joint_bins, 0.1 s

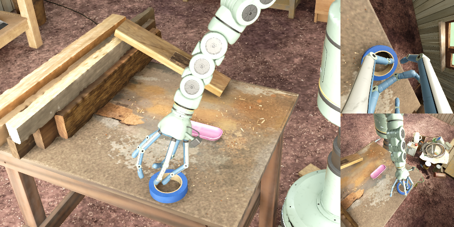R joints -36 28 -5 13 39 4 8, 527 522 61, 27 46 -85, 96 -4 29, 111, tips 0 -25 191, 23 -8 191, 26 36 192, -69 94 184, 33 11 144. Torso joints 204. Camera 72 1463 1086, 31 -73 -61, -94 -34 -7

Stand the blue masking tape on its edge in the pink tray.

135 127 121 130 137 126 126 156 128 128 128 128 128 128 128 128 128 128 128 128 128 128 128 128
